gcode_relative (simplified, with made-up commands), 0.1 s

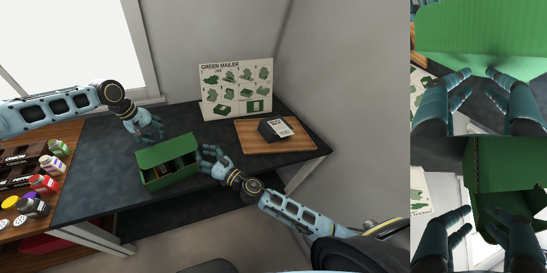R 488 -105 125, 87 50 -5, -50 87 1, 22, tips 18 -19 131, 19 19 131, -19 19 131, -19 -19 131. L 564 51 184, 7 -37 -93, -17 91 -38, 22, tips 19 19 131, 19 -20 131, -19 -19 131, -19 19 131. Base. Head -15 47. Camera 130 -21 612, 66 -18 -73, -26 -97 0

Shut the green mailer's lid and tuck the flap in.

T1 G91 G1 X4.4 Y-15.9 Z0.8 A0.0 B0.2 C0.1 S22.4
T2 G91 G1 X0.0 Y0.0 Z0.0 A0.0 B0.0 C0.0 S24.0
